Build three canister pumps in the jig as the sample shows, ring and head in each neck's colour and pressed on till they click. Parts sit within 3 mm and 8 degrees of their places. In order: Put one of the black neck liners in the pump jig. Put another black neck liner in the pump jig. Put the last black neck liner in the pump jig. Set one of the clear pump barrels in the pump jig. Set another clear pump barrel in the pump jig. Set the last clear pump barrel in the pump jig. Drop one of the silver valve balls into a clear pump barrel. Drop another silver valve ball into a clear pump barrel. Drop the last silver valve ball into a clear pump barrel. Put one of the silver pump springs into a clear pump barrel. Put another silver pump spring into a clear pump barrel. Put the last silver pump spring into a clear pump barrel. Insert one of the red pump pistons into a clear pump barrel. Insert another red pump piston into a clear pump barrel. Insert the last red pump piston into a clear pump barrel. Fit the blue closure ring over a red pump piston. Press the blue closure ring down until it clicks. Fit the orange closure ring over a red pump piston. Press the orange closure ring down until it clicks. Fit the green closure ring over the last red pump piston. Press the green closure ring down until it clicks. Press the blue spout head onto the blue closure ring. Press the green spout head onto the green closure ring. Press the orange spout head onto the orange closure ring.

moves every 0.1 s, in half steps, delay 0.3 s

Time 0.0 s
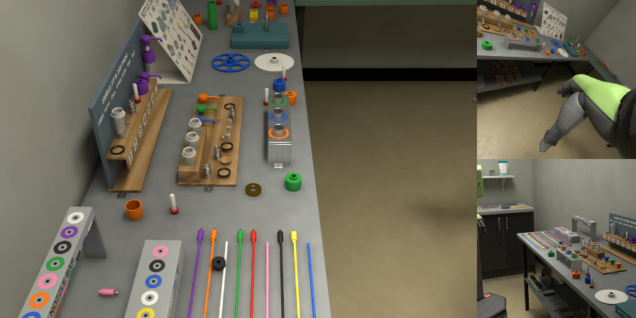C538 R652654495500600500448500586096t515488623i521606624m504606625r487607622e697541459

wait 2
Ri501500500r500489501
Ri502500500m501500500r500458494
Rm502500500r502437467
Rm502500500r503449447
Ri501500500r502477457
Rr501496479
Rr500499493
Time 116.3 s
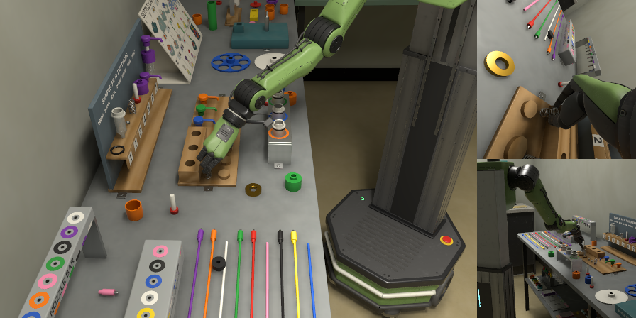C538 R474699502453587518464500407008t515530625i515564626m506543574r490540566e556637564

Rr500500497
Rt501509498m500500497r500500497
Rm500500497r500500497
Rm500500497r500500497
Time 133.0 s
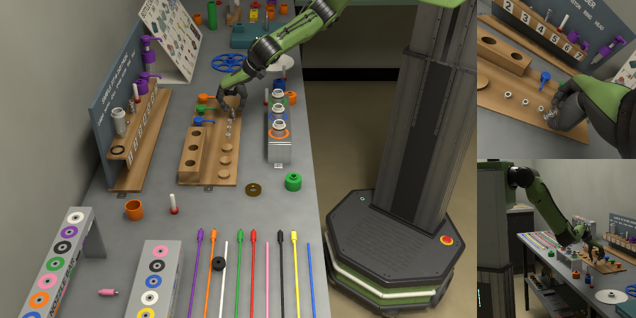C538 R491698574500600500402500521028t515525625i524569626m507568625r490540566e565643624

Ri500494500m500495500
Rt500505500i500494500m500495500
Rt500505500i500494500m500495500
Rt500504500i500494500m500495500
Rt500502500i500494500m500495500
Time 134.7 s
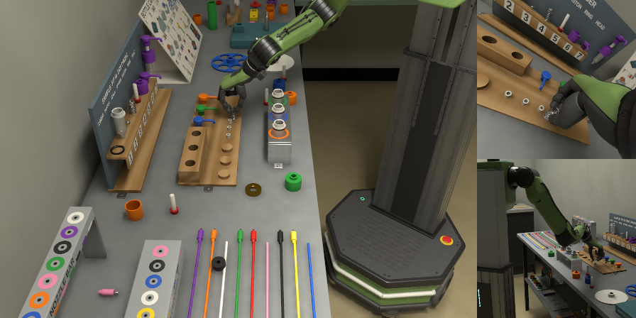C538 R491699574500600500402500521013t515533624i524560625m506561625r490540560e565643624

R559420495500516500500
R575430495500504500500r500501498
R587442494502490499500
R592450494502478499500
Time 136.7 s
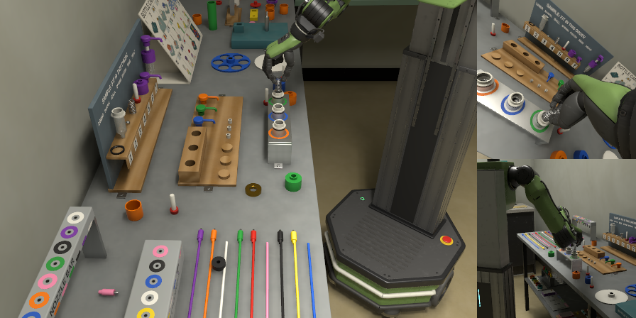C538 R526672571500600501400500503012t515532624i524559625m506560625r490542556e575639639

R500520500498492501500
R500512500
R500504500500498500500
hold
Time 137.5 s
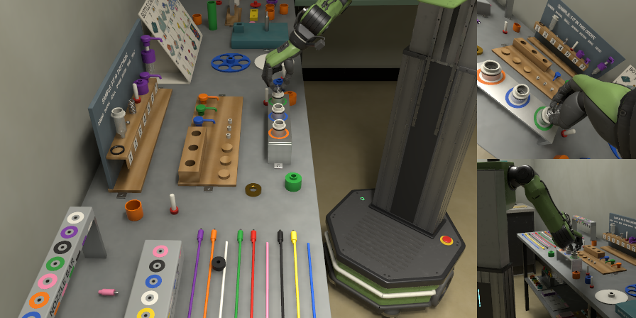C538 R526679571500600501400500493012t515532624i524559625m506560625r490542556e578639642

Rt500498500i500502500m500503500r500499500
R500498500t500497500i500504500m500504500
Rt500496500i500505500m500504500
Rt500497500i500505500m500504500r500499502
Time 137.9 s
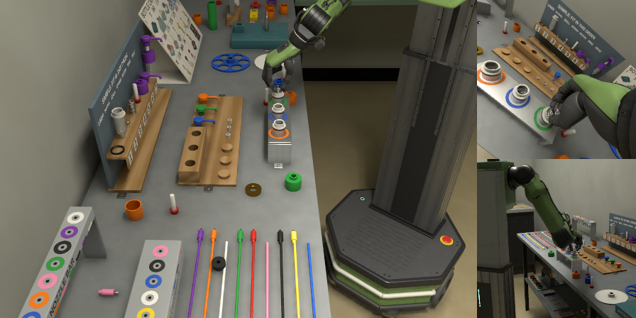C538 R526678571500600501400501493015t515531624i525560625m506561626r490542556e578639642

Rr500499505
Ri499501500r500499505
R500496500500502500500t500502500i499499500m500499500r500499508
R500482500498508501500t500506499i499497499m500497499r500500505
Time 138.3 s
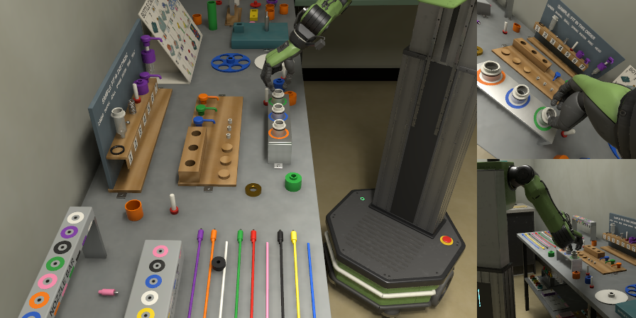C538 R526678571500600501400500493024t515527624i525566625m506566625r490541557e577639642

R500468500498514501500t500502500i500499500m500498500r500500504
R500474500498512501500t500503499i500498499m500498499
R500488500500506500500t500498500i500500501m500500501
R500498500
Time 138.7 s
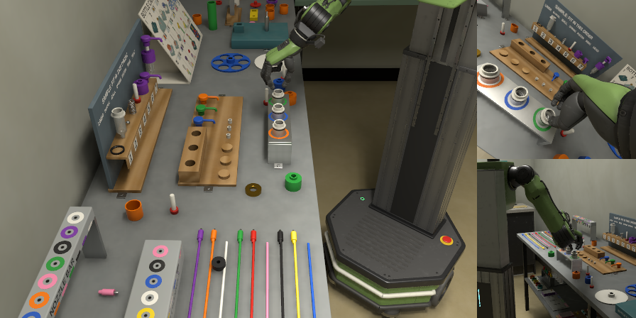C538 R526676571500600500400500497020t515530624i524565625m506565625r490540565e577639642

Rt500498501
B501500501
B509500506
B524500515
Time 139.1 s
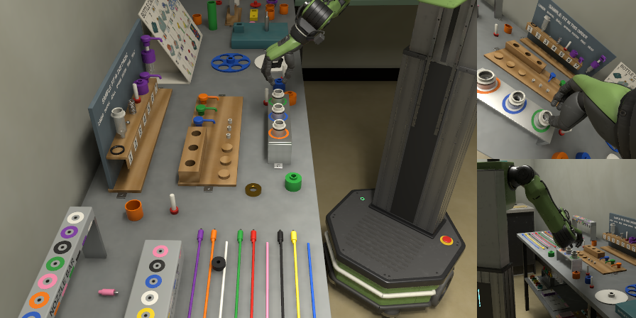C538 R526673571500600500400500501020t515529624i524565626m506565626r490540566e576639640

B540501521
B550500521
B553500524
R501500497 B548500522
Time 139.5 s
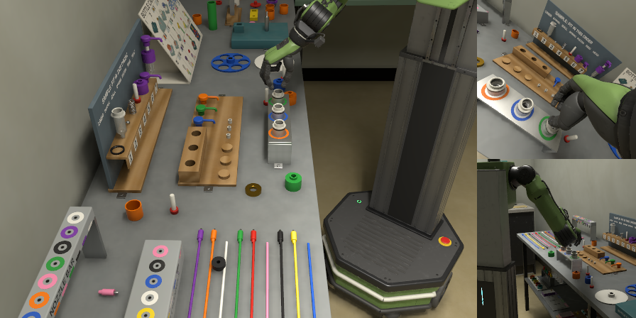C538 R525673565500600499400500497021t515529625i524564626m506565626r490540566e571639635

B535499517
B518499506
hold
hold
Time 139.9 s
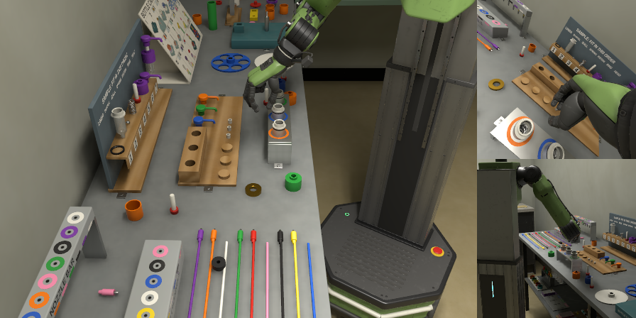C538 R512674533500600500401500488021t515529625i524564626m506565626r490540566e553639612

hold
R499500498
hold
hold
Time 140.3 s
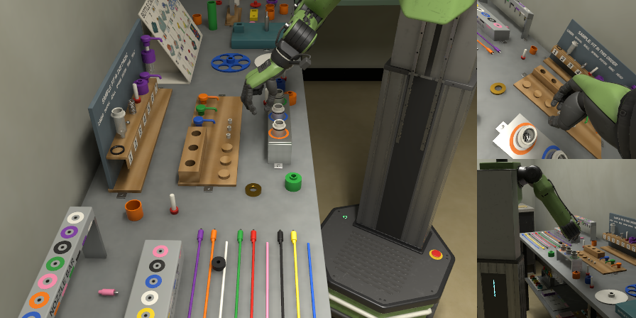C538 R511673533500600500401500488021t515529625i524564626m506565626r490540566e551639607

hold
hold
hold
hold
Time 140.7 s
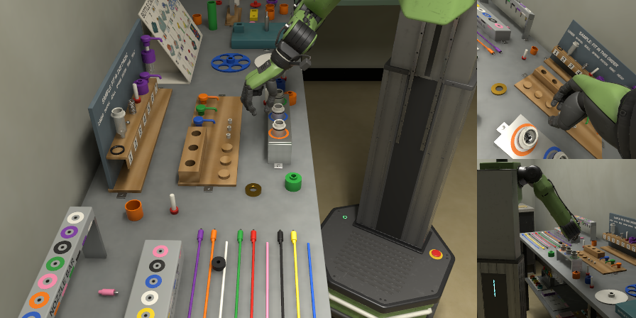C538 R511673532500600500401500488021t515529625i524564626m506565626r490540566e550639607

R479506478500498500500 B500500500
R458512455
R439518433500494500500
R427520421500492500500
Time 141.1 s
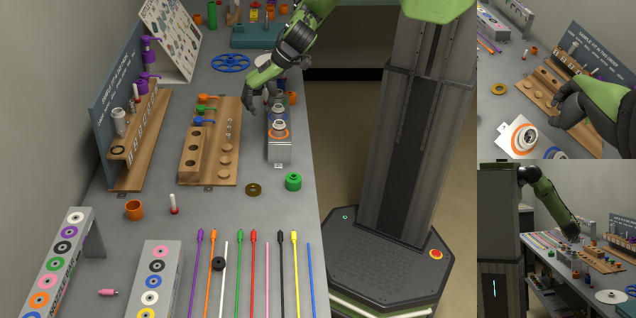C538 R511674531500600500401500487021t515529625i524564626m506565626r490540566e550639607

R421522417500490500500
R420520418500488500500
R420520419498488501500
R420522419498488501500
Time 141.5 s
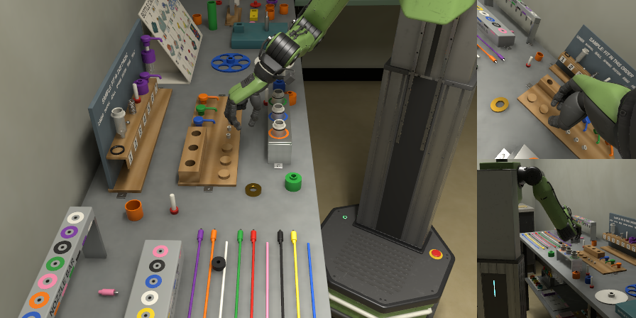C538 R498677517500600500401500483021t515529625i524564626m506565626r490540566e549646592

R421522417498486501500
R420522418501486502500
R420520418499486503500
R420522419499486503500
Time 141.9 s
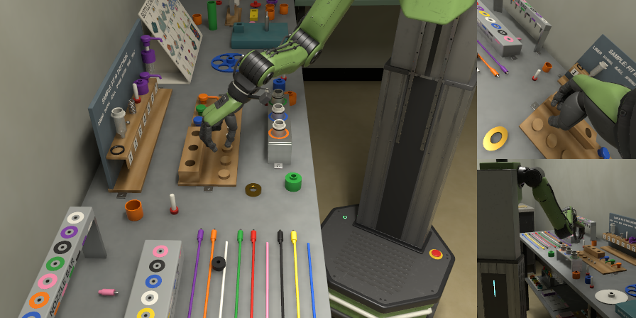C538 R482682500501600500403501475021t515529625i524564626m506565626r490540566e544648572

R424520422499486503500
R428520427500488500500
R437516438500490500500
R450512452499490503500
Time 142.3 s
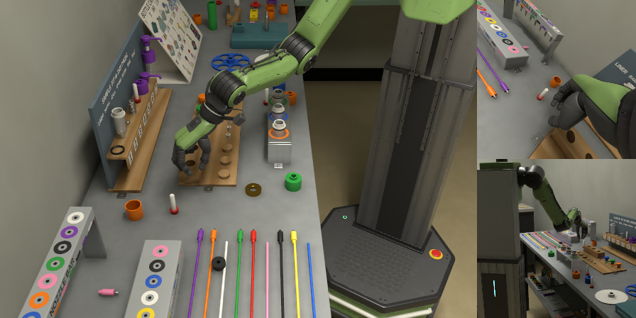C538 R466687483501600500406501465021t515529625i524564626m506565626r490540566e537643551

R472506475499494503500
R489502494
hold
hold
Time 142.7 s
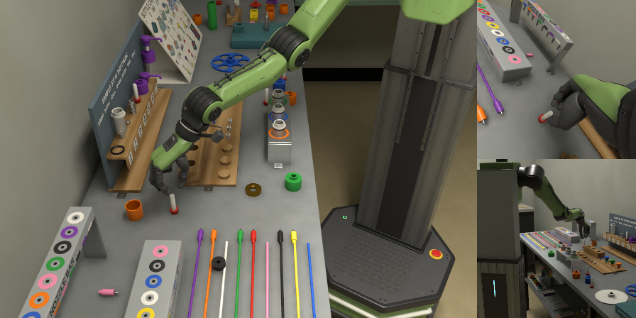C538 R454690471500600500409501458021t515529625i524564626m506565626r490540566e529630533

R500500500
hold
R501508502
R503524503500498500500
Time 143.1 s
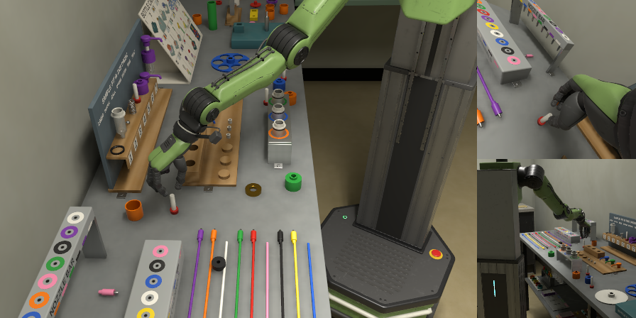C538 R453690471500600500409500458021t515529625i524564626m506565626r490540566e528628531

R503534503
R501532502500496500500
R500522500
hold
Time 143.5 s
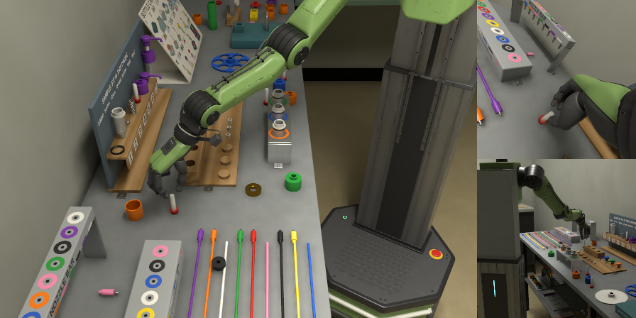C538 R454693471500600500410500457021t515529625i524564626m506565626r490540566e528628531

hold
hold
Rt500506500i500494500m500494500
hold
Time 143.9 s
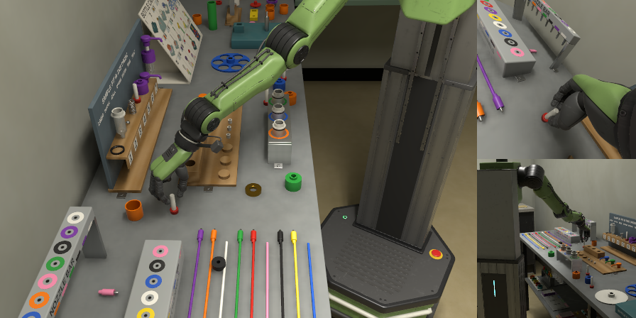C538 R454697471500600500410500456021t515529625i524564626m506565626r490540566e528626529

Rt500506500i500493500m500494500
Rt500505499i500493499m500494499
Rt500505500i500493500m500494500
Rt500500499i500494500m500496500
Rt500505499i499498499m500498499
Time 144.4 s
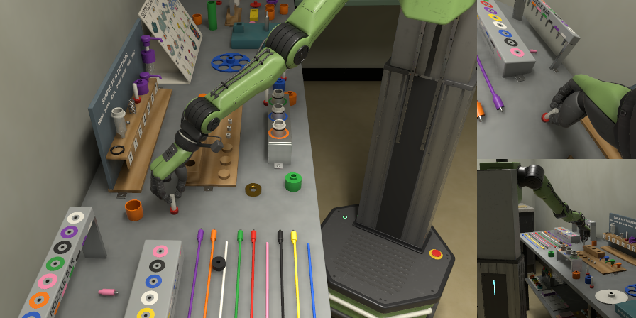C538 R454697471500600500410500456010t515534625i524559626m506559626r490540566e528626529

Rt501510497i499498498m500497497r500500498
Rt501514496i499498498m500496497r500500497
Rt501512496i499496498
Rt501511496i499493498m499493497r500500497
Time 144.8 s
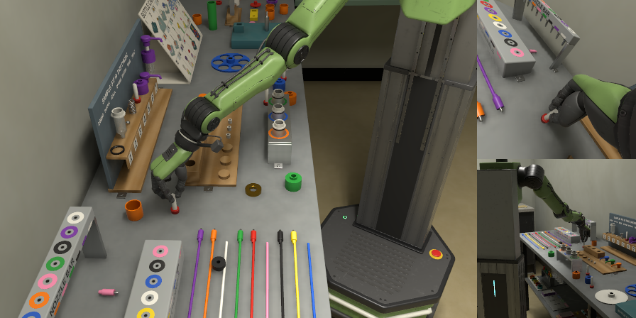C538 R454697471500600500410500456005t515534625i524553627m506556627r490540566e528626529

R500500500r500500497
hold
Rm500493497r500500497
hold
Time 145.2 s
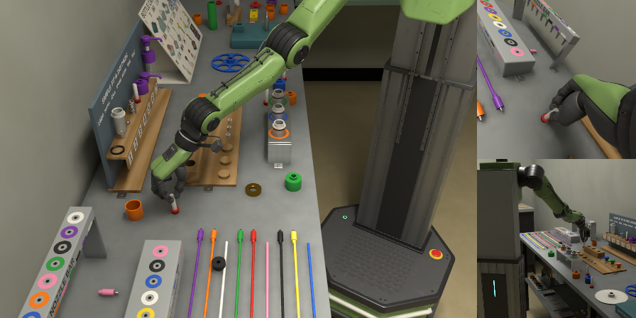C538 R454697471500600500410500456003t516538624i524555626m506557626r490540563e528626529

R503490497
R510468489i498495498r500501498
R525452473500496500500
R546450451502488499500
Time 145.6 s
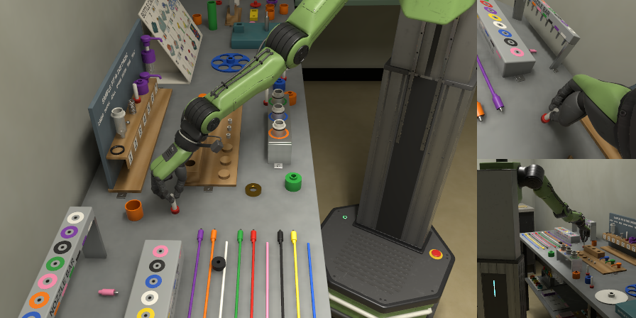C538 R454697471500600500410500456002t516538624i524553626m506556625r490540559e528626529

R563456435503480497500t500511497r500501499
R570462427501476497500
R573468428502474499500
R577470431501474497500
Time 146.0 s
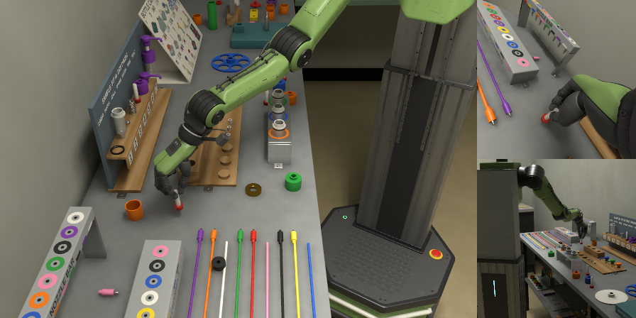C538 R457690468500600500411500454002t516538624i524553626m506556625r490541557e531630530

R579464432501474497500
R580462434499472498500
R581460436500472500500
R583458441500472500500
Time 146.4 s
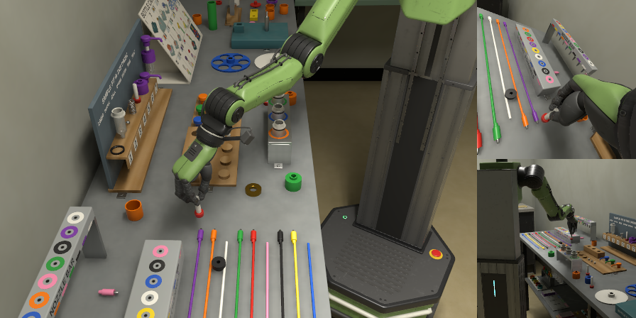C538 R473682452502600502422503438002t515538624i524553626m506556626r490542556e537631524

R585454445500472500500
R585454449498472501500
R584450452498472501500
R585448455498472501500
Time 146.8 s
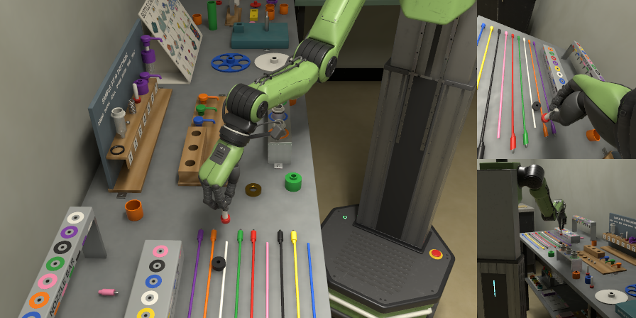C538 R490674439502600502436503423002t515538624i524553626m506556626r490542556e545632518

R577452461498476501500
R563460470498480501500
R544472480498486501500
R523486492
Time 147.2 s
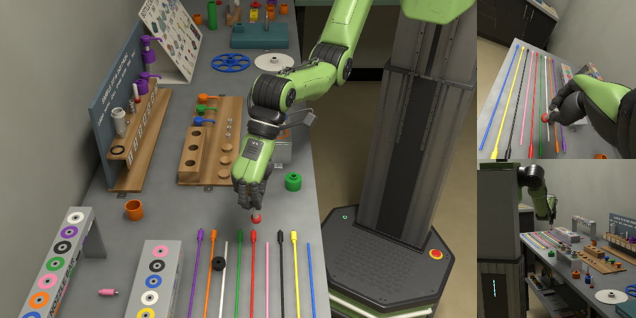C538 R504665431501600502450502413002t515538624i524553626m506556626r490542556e553631512

hold
hold
hold
B498500498
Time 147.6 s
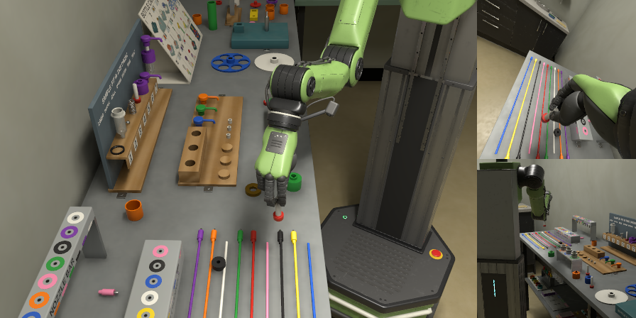C538 R516657425500600500462500407002t515538624i524553626m506556626r490542556e557631509

R501500497500500500500 B490500492
B477500481
R502496505 B464501470
R503492512 B453502460
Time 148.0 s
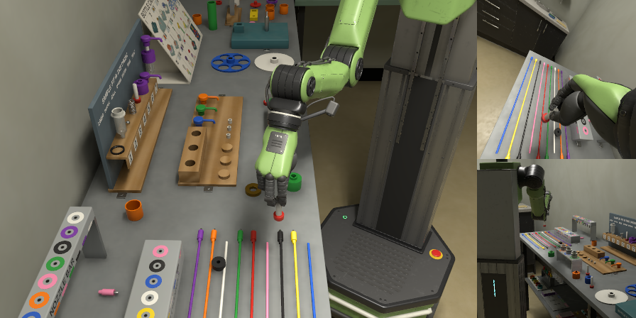C538 R516658425500600500462500408002t515538624i524553626m506556626r490542556e558631509

B444502453
R502498504 B437503449
B433503445
B432504444
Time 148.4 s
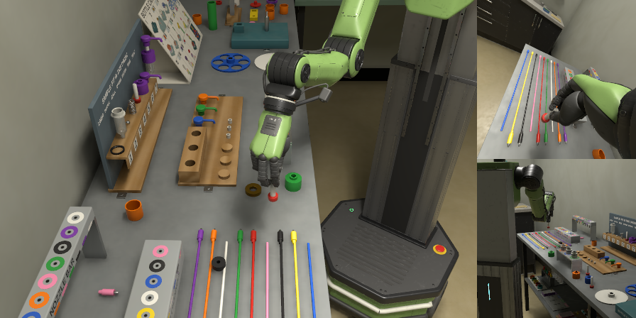C538 R514658445500600500455500411002t515538624i524553626m506556626r490542556e562631525

R501498502 B433503446
B438503449
B444503455
B453502461
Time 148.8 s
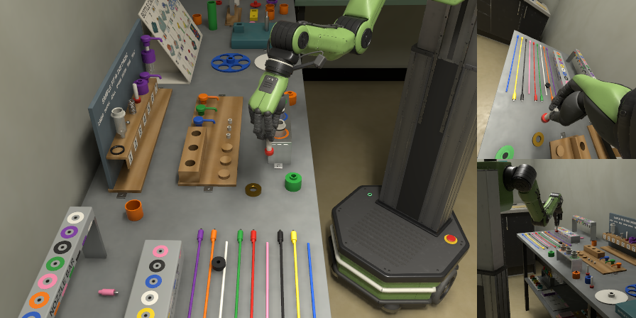C538 R515658485500600500442500419002t515538624i524553626m506556626r490542556e574631557

B464501472
R498502496 B477501482
B489501491
R497504493
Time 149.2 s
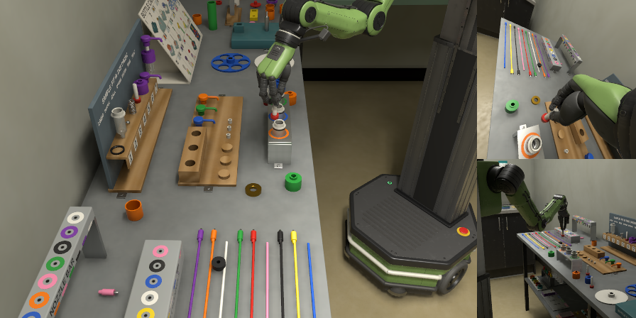C538 R521657520500600500431500427002t515538624i524553626m506556626r490542556e589631583

hold
hold
hold
hold
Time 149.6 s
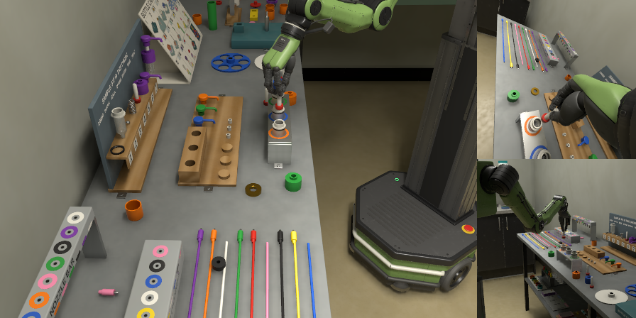C538 R524657528500600500429500430002t515538624i524553626m506556626r490542556e594631589

R504514505 B500500500
R505530506
R505538506
R504532505500502500500
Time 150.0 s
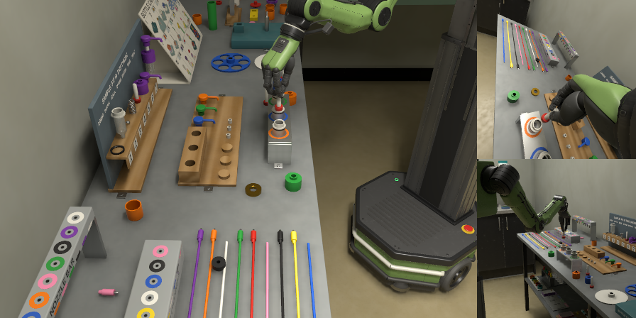C538 R523657528500600500429500430002t515538624i524553626m506556626r490542556e594631589

R503520503
R501508502
hold
hold
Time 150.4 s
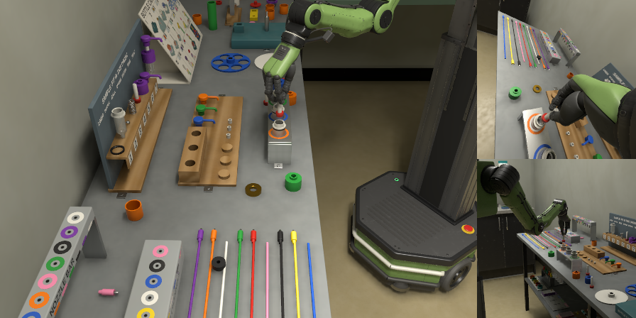C538 R524663529500600500429500430002t515538624i524553626m506556626r490542556e596634590

R502508499497498503500
R504518498496498506500
R504524498
R499522498499500503500
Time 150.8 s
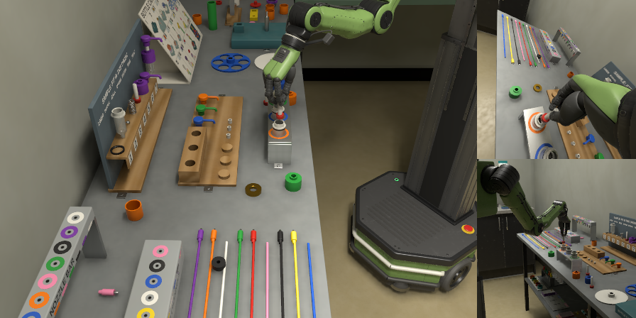C538 R524665529500600500428500430002t515538624i524553626m506556626r490542556e596634591

R499524498t499511496r500501499
R500524500
R503530501
R501534502
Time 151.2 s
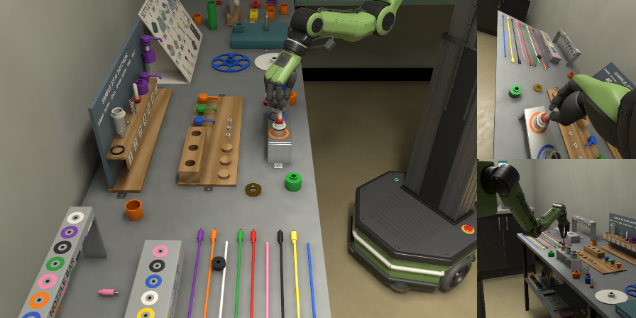C538 R524669529497600498429497430002t515538624i524553626m506556626r490542556e598636592

hold
R501518502
hold
hold
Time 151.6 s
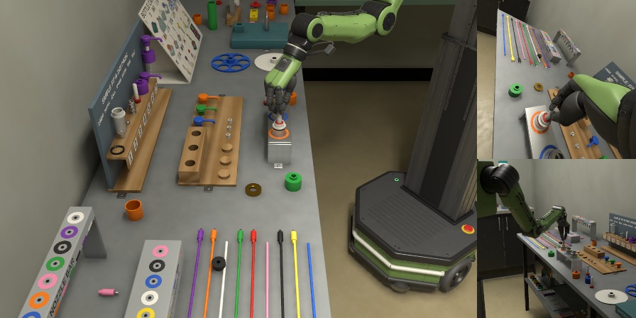C538 R524672529496600498429496430002t515538624i524553625m506556625r490543555e599636592

R501516502
R501518502
R501518502
hold
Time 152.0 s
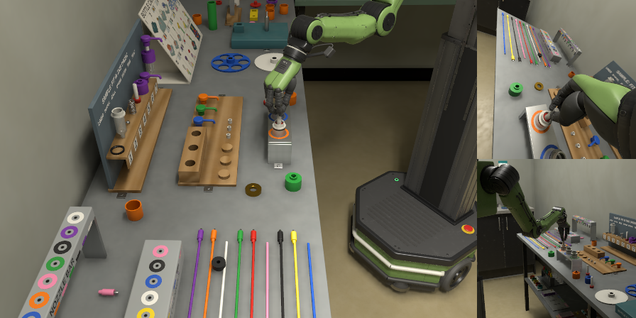C538 R524673529496600498429496430002t515538624i524553625m506556625r490543555e599636592

hold
R501508502
R501504502t500508497i499496498m500495498
R500504500t500503499i500499499m500498499
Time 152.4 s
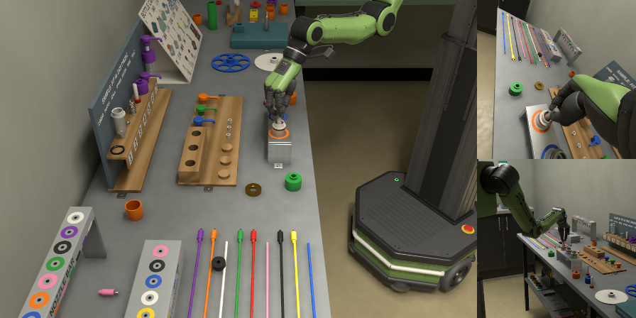C538 R524674529496600498429496430002t515538624i524553625m506556625r490543555e599637592

Rt500499500i500501500m500501500
Rt500498500i500502500m500502500
Rt500497500i500503500m500503500
Rt500496500i500504500m500504500
R500500500t500494500i500510500m500506500r500498504
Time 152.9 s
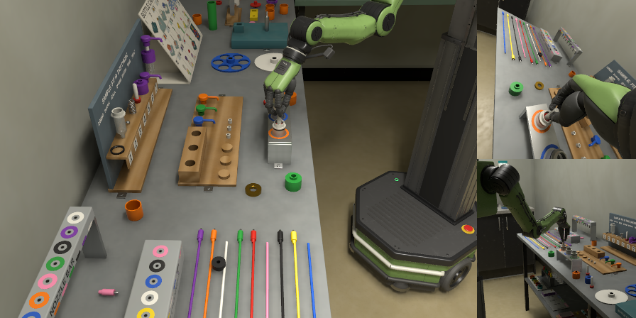C538 R524674529496600498429496430003t515537624i524553625m506556625r490543555e599637592

Rt500496500i500507500m500504500r500497506
Rt500498500r500498508
hold
Rr500500504
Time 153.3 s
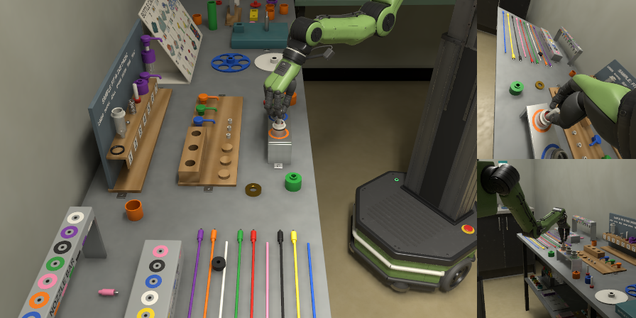C538 R524674529497600498429497430013t515532624i524559625m506561625r490543556e599637592

Rr500500503
R500496500
R500482500
R500470500
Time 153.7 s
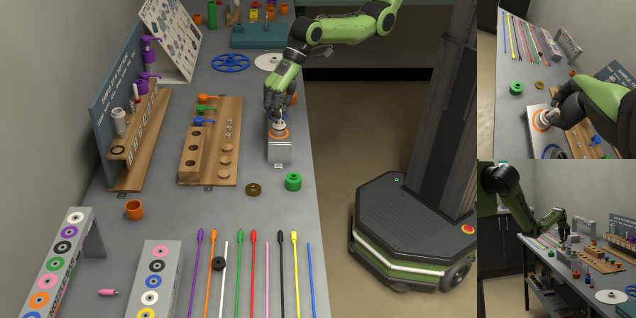C538 R524674529497600498429497430018t515530624i524563625m506563625r490541564e599637592

R502476499
hold
hold
R500500500
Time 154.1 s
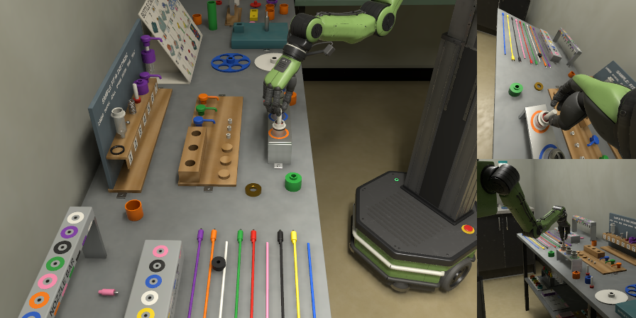C538 R524671529497600498429496430018t515530624i524563625m506563625r490540566e598636592

R499498503t500499500i499501500m500501500
R497486519500504500500
R496476539500510500500i500501500
R494486570499518498500t500499500
R493504593501524497500
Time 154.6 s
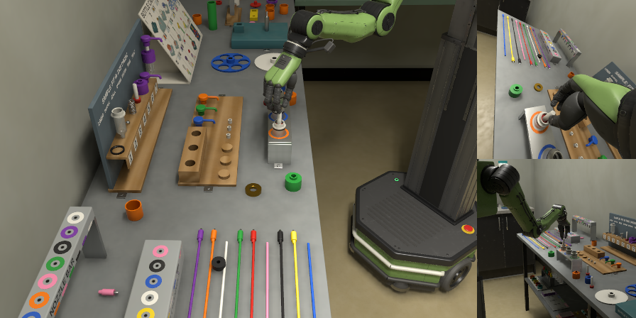C538 R524670529497600498429496430018t515530624i524563625m506564625r490540566e598636592

R492520604501528497500
R491524603502528499500
R491528603502530499500
R491528603502532499500
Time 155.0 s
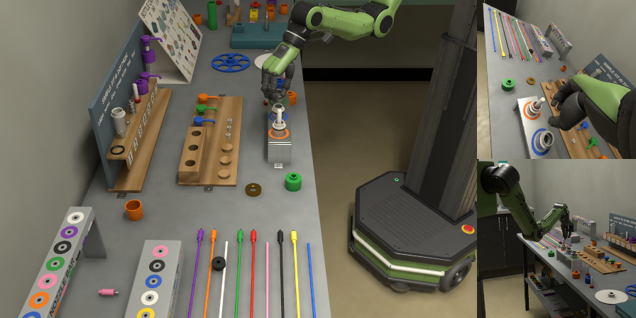C538 R523667542497600499421497438021t515529624i524564625m506564625r490540566e599641599

R489528603501534497500
R490528605501534497500
R490528605500534500500
R491532603500534500500
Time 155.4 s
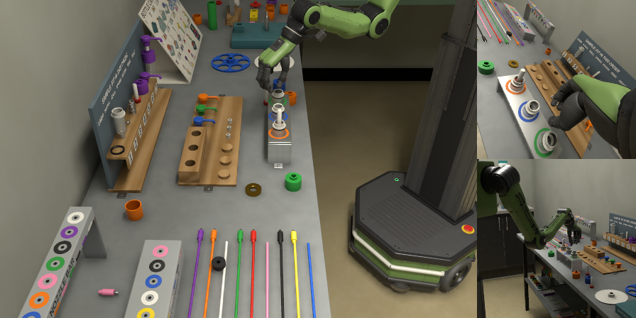C538 R522673563498600499410498456021t515529624i524564625m506564625r490540566e601647614

R491538598502532499500
R492546591501530497500
R493550567500520500500
R496546539500510500500
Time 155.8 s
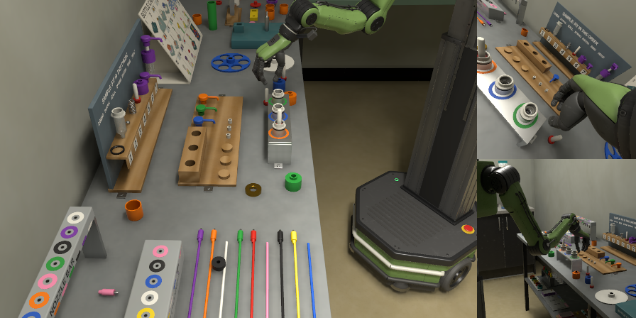C538 R520679584499600499402499479021t515529624i524564625m506564625r490540566e603649630

R499530518
hold
hold
hold
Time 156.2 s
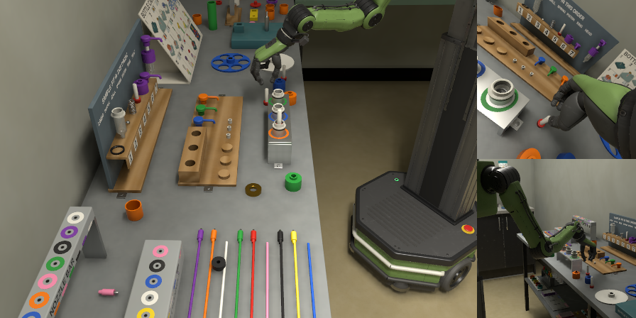C538 R519689598500600499400500494021t515529624i524564625m506564625r490540566e605650640

hold
R502516499500498500500
R504532498500494500500
R506538499
R504528498500496500500
